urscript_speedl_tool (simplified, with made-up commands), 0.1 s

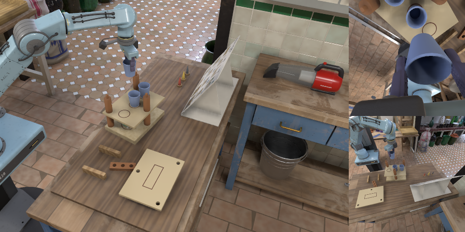R -163 709 1087, -1 100 1, 45 1 -89, 49. Base. Camera 1049, 3 68 73, 100 -4 0

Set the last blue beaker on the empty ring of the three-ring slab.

speedl(in_tool([0.000, 0.000, 0.000, 0.00, 0.00, 0.00]), a=5)
rq_move(102)
set_base([-0.001, -0.162, 0.00])
